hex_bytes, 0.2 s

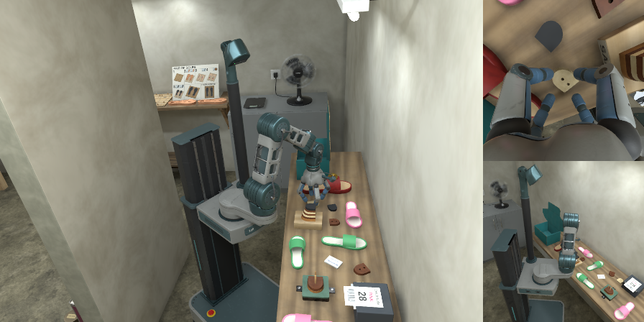R 227 1029 1385, 0 100 0, -100 0 -9, 56, tips 0 -37 158, 38 0 158, 0 38 157, -38 0 157. Base. Camera 1073, -5 50 87, 99 11 0

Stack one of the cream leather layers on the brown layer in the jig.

7FF7FB8827F08007E8B3980081E8007E78008008007E780081A800800800800800
